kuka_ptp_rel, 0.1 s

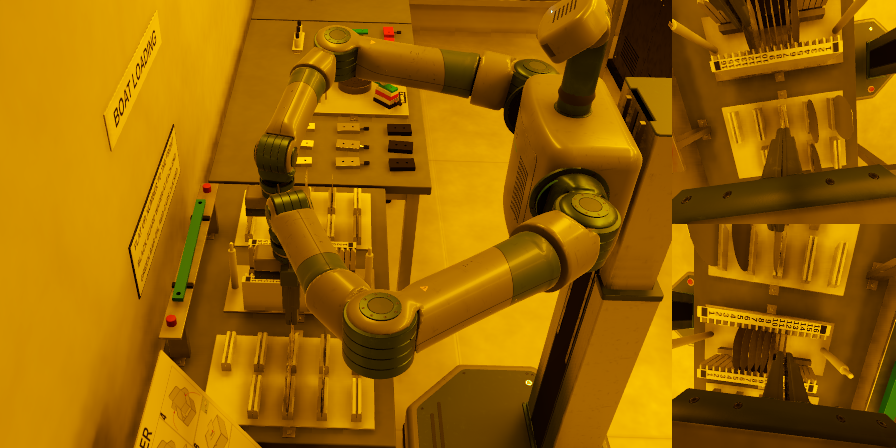R joints 96 15 -102 92 95 -80 -13, 605 -2 106, 0 0 -100, 100 0 0, 4. L joints 94 41 -97 111 91 -85 -20, 566 197 120, 0 0 -100, -100 0 0, 0. Torso joints 682. Base. Camera 476 1219 1191, 1 -77 -63, -100 -2 2

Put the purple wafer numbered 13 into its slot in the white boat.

R: PTP_REL {A1 0.95, A2 0.37, A3 0.54, A4 0.30, A5 0.90, A6 -0.77, A7 -0.15}
R: GRIP(7.0)
L: PTP_REL {A1 1.64, A2 -0.71, A3 0.73, A4 -0.71, A5 1.87, A6 -1.23, A7 -0.03}
